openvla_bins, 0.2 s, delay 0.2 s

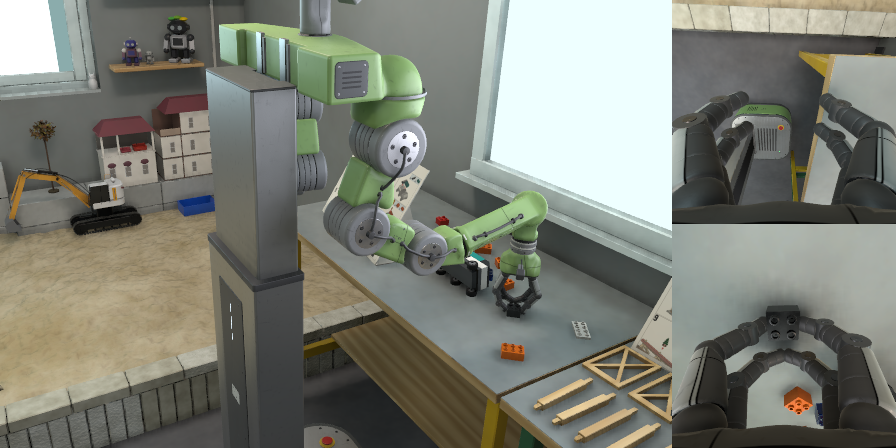R 437 197 1513, -2 92 40, -97 -12 22, 25, tips 19 -21 146, 18 20 146, -18 5 141, -18 -5 141. L -241 -66 1983, -2 92 40, 86 -19 47, 72, tips 18 44 147, 18 -44 146, -18 -43 147, -18 43 147. Base. Camera 798, 2 -92 -40

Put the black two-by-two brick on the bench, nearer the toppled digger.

128 128 128 128 128 128 50 128 116 132 128 146 134 128 138 133 128 118 133 128 128 128 128 128 128 145 128 128 128 128 128 128 128 128 128 128 128 128 128 128 128
